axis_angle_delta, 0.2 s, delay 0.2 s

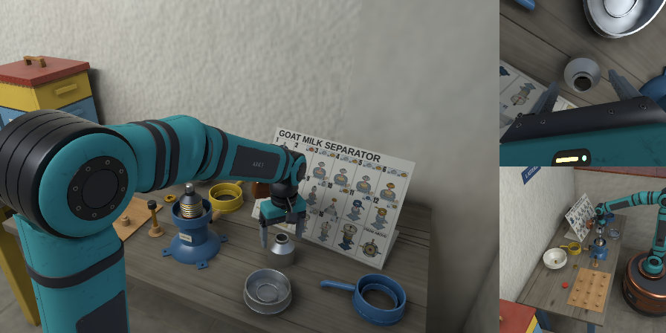R 612 -105 68, 0 0 -100, -71 71 0, 92. Camera -103 -331 724, 79 35 -50, 41 -91 0

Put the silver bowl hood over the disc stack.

position: 0.0 0.0 -3.3; rotation: -0.72 -0.62 -0.33 0.1
